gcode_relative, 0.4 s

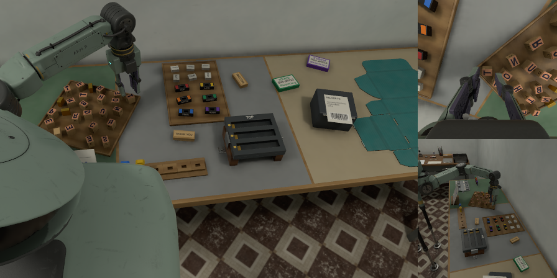R 774 -78 67, 0 0 -100, -50 86 0, 31. Base. Camera -33 -188 865, 59 -12 -80, -11 -99 7

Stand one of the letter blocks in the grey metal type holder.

G91 G1 X0.3 Y0.2 Z-3.2
